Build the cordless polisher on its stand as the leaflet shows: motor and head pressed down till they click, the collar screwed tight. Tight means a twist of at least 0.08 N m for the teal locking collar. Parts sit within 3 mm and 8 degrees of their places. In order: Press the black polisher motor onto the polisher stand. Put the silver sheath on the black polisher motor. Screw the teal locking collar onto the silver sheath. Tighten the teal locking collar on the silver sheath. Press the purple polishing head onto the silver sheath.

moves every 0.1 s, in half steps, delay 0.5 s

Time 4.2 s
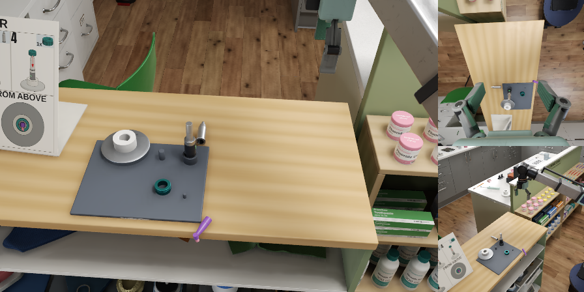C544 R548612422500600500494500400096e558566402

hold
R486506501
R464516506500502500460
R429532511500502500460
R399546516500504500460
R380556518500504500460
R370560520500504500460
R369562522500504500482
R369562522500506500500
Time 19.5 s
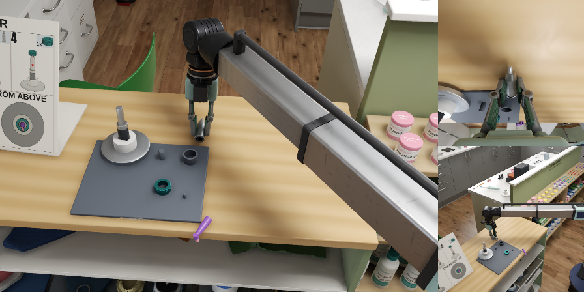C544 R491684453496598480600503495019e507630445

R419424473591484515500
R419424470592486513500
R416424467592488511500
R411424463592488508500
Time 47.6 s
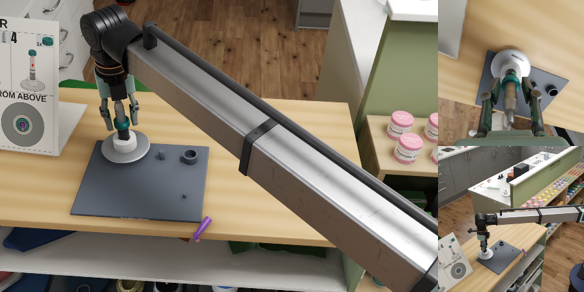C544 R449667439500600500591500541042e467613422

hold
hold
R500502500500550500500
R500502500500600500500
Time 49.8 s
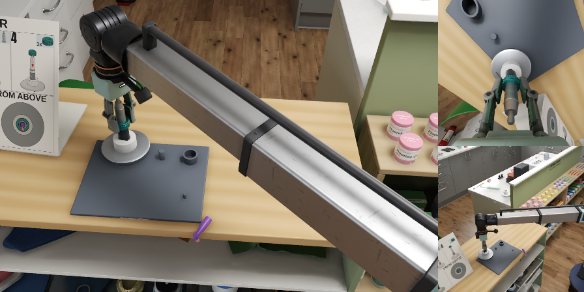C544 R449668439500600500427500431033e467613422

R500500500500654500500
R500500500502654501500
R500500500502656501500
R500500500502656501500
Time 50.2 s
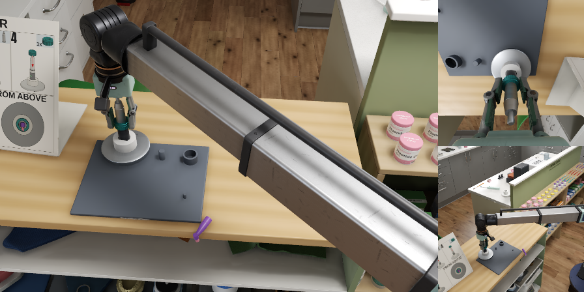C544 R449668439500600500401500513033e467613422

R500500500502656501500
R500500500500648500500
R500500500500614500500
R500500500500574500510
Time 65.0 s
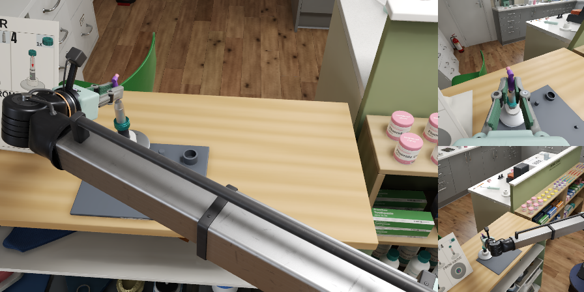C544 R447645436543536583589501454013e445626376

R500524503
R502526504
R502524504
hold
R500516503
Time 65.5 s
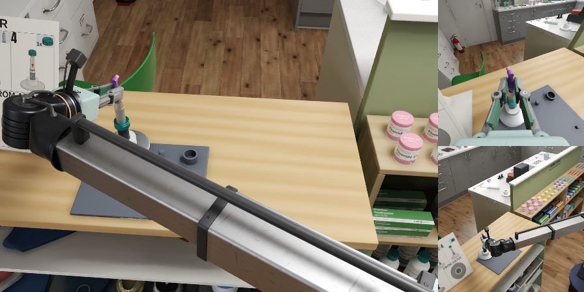C544 R447646436543536583589501454013e445626376

hold
hold
R499506502
R497498500
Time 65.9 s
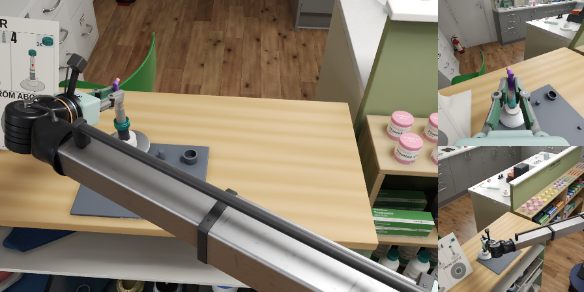C544 R448648436543535583589501454013e445629376

hold
hold
R500498500
hold
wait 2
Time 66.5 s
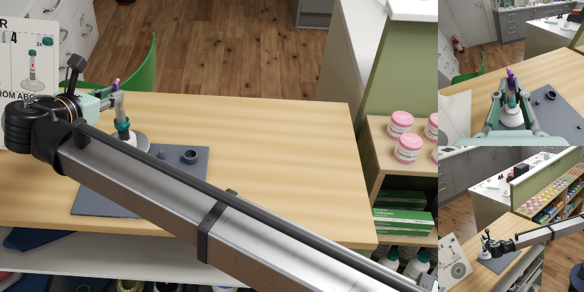C544 R448648436543536583589501454012e445628376

R500498500500500500519
hold
hold
hold
hold
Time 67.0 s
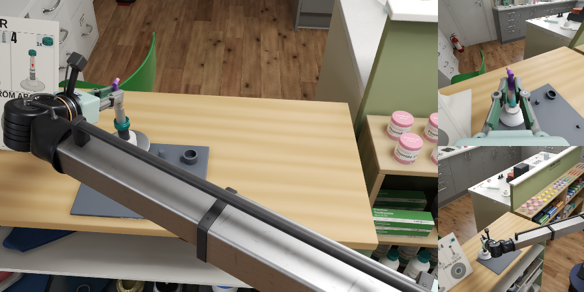C544 R447648436543537583589501454012e445627376

hold
R493494484
R483484468
R472464446
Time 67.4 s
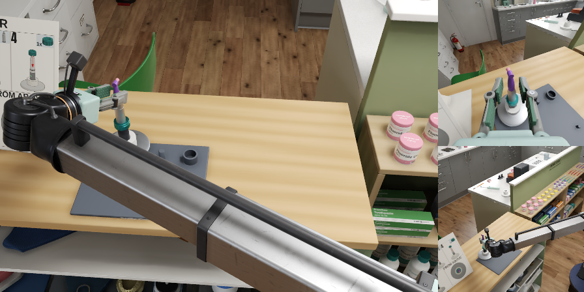C544 R447648436543537583589501454032e445627376

R466448434
R461432427
R460424423
R463428428
R468442438
R477466455
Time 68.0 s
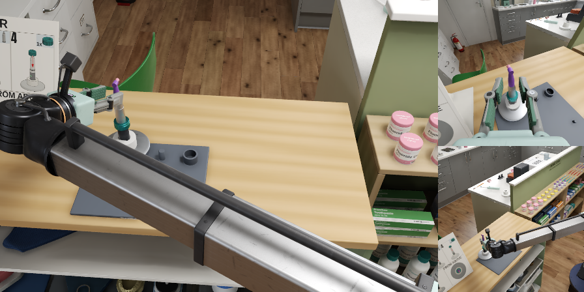C544 R445645432543537583589501454032e443625373

R486490473
R493504486
hold
hold
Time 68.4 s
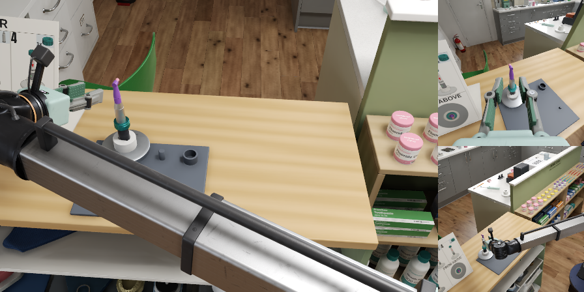C544 R439634420542537583589501454032e437615362

hold
hold
hold
hold
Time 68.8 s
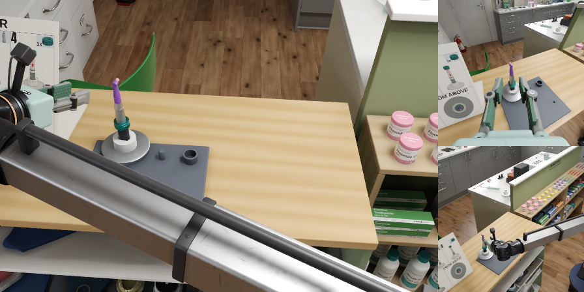C544 R436630414543537583589501454032e434611356

hold
hold
hold
hold
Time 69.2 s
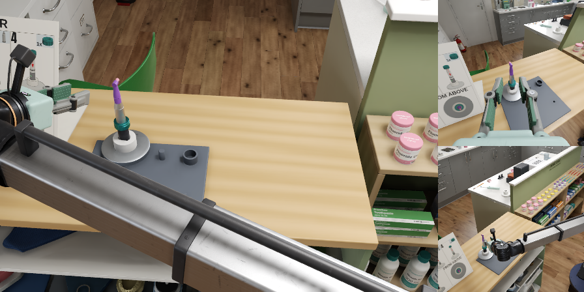C544 R436630413543537583589501454032e434612356

hold
hold
hold
hold
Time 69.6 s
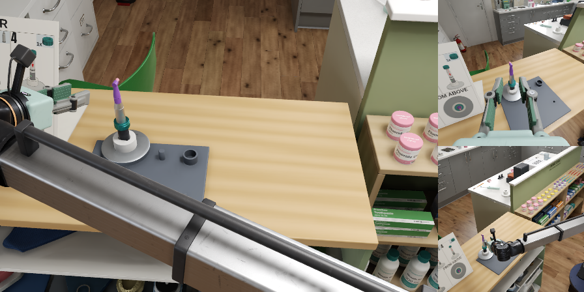C544 R436630414543537583589501454032e434612356

done
